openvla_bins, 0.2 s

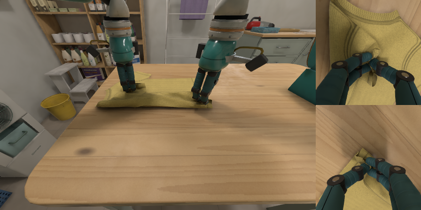R 131 -22 304, 1 76 65, -71 47 -53, 0, tips 0 -6 145, 12 3 147, -12 4 146. L -95 -60 354, -1 76 65, -23 -63 74, 0, tips 0 11 144, 12 -1 146, -12 -1 145. Base. Head 0 40. Camera 209, 0 -77 -64

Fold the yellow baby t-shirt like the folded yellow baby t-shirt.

129 128 126 128 128 128 0 128 128 128 128 128 128 128 128 128 128 129 125 128 128 128 0 128 128 128 128 128 128 128 128 128 128 128 128 128 128
